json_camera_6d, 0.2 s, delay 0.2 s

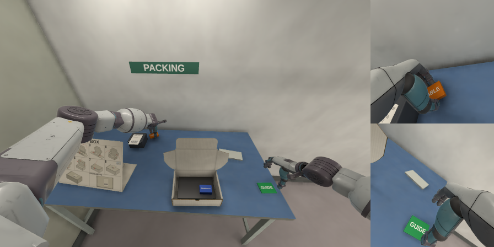R 491 288 689, 0 80 60, -2 -60 80, 100, tips 21 -2 153, 30 118 154, 6 118 154. L -274 94 1092, 0 81 59, 48 51 -71, 44, tips 22 -25 153, 30 -89 154, 6 -90 154. Base. Head 17 36. Camera 1552, 0 -81 -58
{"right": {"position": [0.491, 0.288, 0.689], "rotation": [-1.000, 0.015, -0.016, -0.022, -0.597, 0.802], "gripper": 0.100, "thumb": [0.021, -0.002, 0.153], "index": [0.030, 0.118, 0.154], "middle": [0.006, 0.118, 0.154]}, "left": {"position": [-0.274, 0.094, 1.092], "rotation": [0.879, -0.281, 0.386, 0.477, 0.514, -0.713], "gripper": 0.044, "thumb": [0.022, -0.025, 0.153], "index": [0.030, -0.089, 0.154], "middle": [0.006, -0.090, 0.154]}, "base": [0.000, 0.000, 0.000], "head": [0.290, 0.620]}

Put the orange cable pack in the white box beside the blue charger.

{"right": {"position": [0.490, 0.289, 0.688], "rotation": [-1.000, 0.015, -0.016, -0.022, -0.597, 0.802], "gripper": 0.100, "thumb": [0.021, -0.003, 0.153], "index": [0.030, 0.118, 0.154], "middle": [0.006, 0.118, 0.154]}, "left": {"position": [-0.243, 0.058, 1.039], "rotation": [0.879, -0.280, 0.385, 0.476, 0.513, -0.714], "gripper": 0.029, "thumb": [0.022, -0.034, 0.152], "index": [0.030, -0.084, 0.153], "middle": [0.006, -0.087, 0.153]}, "base": [0.000, 0.000, 0.000], "head": [0.289, 0.620]}
